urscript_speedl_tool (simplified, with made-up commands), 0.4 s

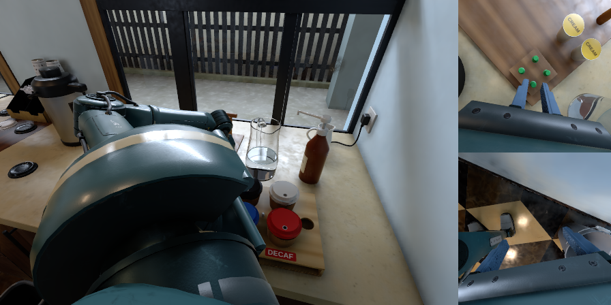R 181 930 -404, 1 100 -1, 36 -1 -93, 110. L -51 498 616, -12 94 32, 93 -1 36, 26. Base. Head 70 36. Camera 1418, 0 59 80, 100 0 0

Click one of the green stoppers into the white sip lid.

right: speedl(in_tool([0.000, 0.000, 0.000, 0.00, 0.00, 0.00]), a=5)
right: rq_move(0)
left: speedl(in_tool([-0.013, -0.001, 0.040, 0.00, 0.00, 0.00]), a=5)
left: rq_move(237)
set_base([0.000, 0.000, 0.000])
set_head([0.00, 0.00])
